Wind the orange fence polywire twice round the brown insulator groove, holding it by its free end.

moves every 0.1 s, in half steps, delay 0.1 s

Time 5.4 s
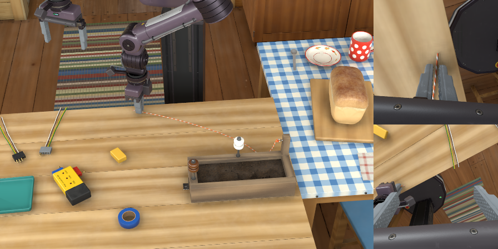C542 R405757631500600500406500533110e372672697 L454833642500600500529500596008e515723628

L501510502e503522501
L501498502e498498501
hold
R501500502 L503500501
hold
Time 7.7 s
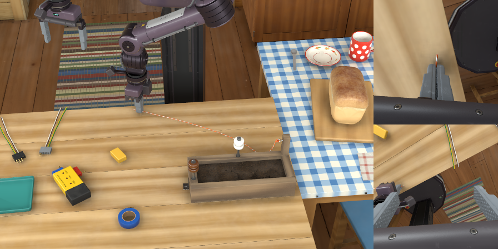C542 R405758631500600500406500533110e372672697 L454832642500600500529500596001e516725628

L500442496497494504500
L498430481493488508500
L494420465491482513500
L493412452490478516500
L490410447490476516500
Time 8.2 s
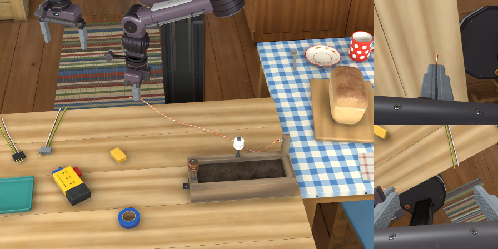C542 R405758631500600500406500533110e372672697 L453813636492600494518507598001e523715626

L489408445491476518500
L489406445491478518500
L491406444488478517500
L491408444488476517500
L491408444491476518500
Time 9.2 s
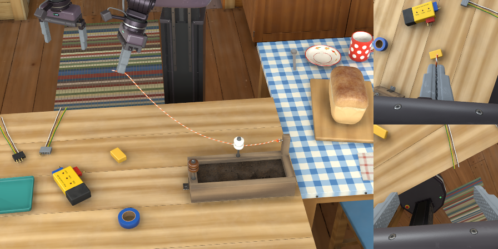C542 R405758631500600500406500533110e372672697 L446759601466587464466524591001e543693627

L491404444487478524500e517472512
L490404443488478526500
L493408439492478524500
L495416434496480520500
L499444420495480518500
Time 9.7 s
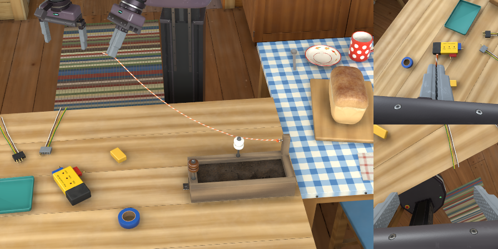C542 R405758631500600500406500533110e372672697 L444735586457575450444522580001e546688629

L504472403493478517500
L509490394491478518500
L512500392491480518500
L513508394487480520500
L512516396484480523500
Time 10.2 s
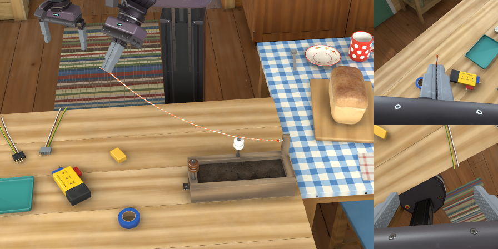C542 R405758631500600500406500533110e372672697 L445730554457563435425515564001e544692628

L511526399482482527500
L513536403476484529500
L512542405473484531500e500558487
L512546410472486534500
L505556427471490532500
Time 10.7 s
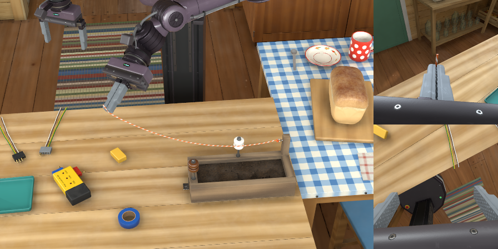C542 R405758631500600500406500533110e372672698 L447738529456538419414506550001e545704624

L502566444473492526500
L495570458477496518500
L496566469483498510500
L496540487
hold
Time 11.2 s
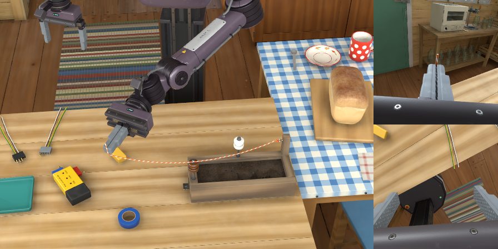C542 R405758631500600500406500533110e372672698 L447756514456513411411500545001e535724624

hold
L504500505
hold
hold
hold
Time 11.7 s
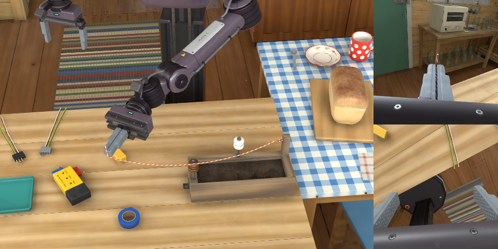C542 R405758631500600500406500533110e372672698 L447756514455513411411500545001e535724624

hold
hold
hold
hold
hold
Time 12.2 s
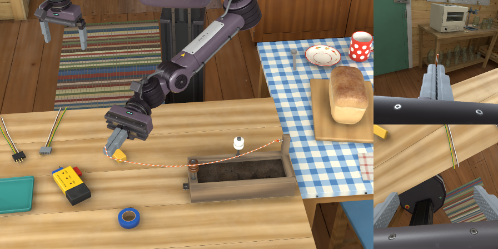C542 R405758631500600500406500533110e372672698 L447756514455513411411500545001e535724624

hold
hold
hold
hold
hold
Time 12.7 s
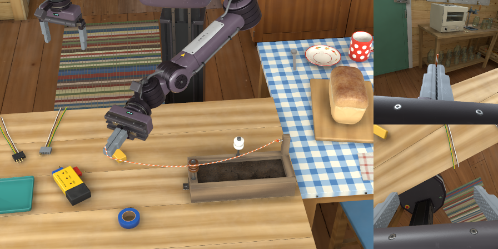C542 R405758631500600500406500533110e372672698 L447756514455513411411500545001e535724624

hold
hold
hold
hold
hold
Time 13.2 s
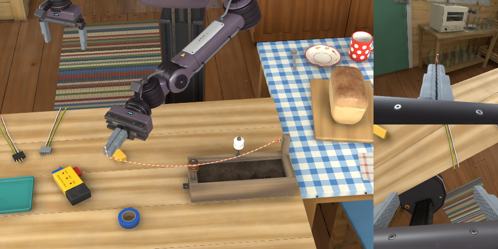C542 R405758631500600500406500533110e372672698 L447756514455513411411500545001e535724624

hold
hold
hold
hold
hold
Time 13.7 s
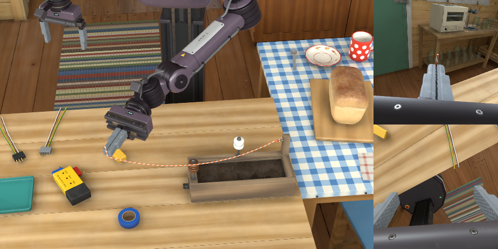C542 R405758631500600500406500533110e372672698 L447756514455513411411500545001e535724624

hold
L504524505502502499500
L503548507505502497500
L494548516505502497500
L487536528505504497500
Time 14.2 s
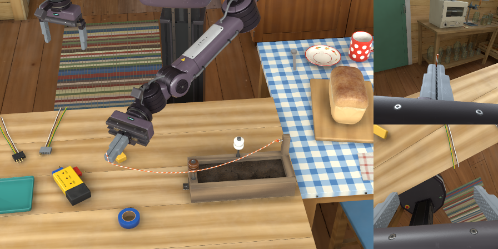C542 R405758631500600500406500533110e372672698 L446763515455516412411500546001e534727624

L482518542504504498500
L480502552502506499500
L478496555504508498500
R504498503 L482498555505506496500
L483498557512506492500
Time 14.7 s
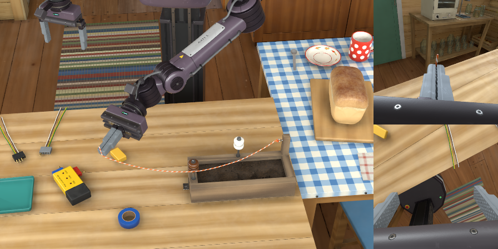C542 R405758631500600500406500533110e372672698 L440767527450520416414500551001e537726624

L488500557517506490500
L488498559519506489500
L494502561520506486500e510474497
L496502562518506487500
L500502560517506490500
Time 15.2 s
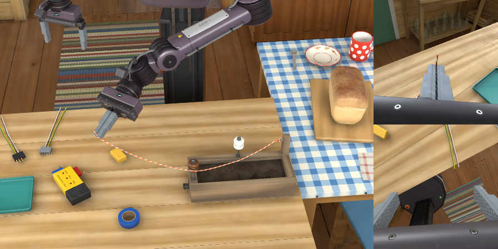C542 R405758631500600500406500533110e372672697 L437768543449539423417501555001e542720623

L504506563517506490500
L507506565518506487500
L512508570520506486500
L516508574520506486500
L524508577518504487500
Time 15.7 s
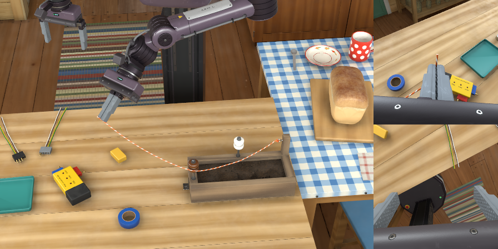C542 R405758631500600500406500533110e372672697 L438770561450557434420500560001e546717623

L531510578514504489500
L539512581513504489500
L549512583514502489500
L558512583514502489500e530488503
L565516580514500489500
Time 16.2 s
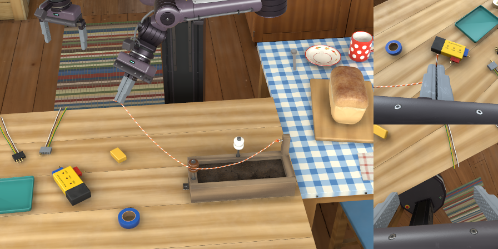C542 R405758631500600500406500533110e372672697 L448773584455570445422500563001e553715624

L576514574514496489500
L586508567514494489500
L591506556511492490500
L595506550508490494500
L601504538509486496500
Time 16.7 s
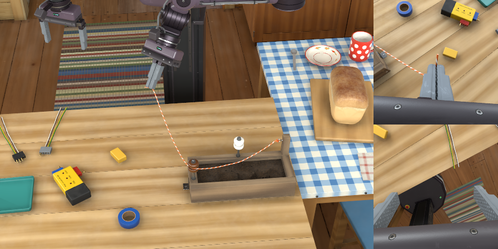C542 R405758631500600500406500533110e372672697 L473776603466580452419500558001e570712629

L604504527507482497500e568478534
L606504518505478496500e566468539
L607504510505474497500e568484545
L606504500505472497500e567502547
L608504488504470498500e565508553
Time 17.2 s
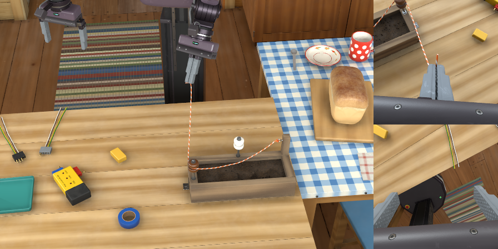C542 R405758631500600500406500533110e372672697 L502777607479584450408500539001e590709641

L604502476500470500500e560510555
L602502467500470500500e554508556
L597502458499470498500
L592502451497472499500
L585502441496474500500
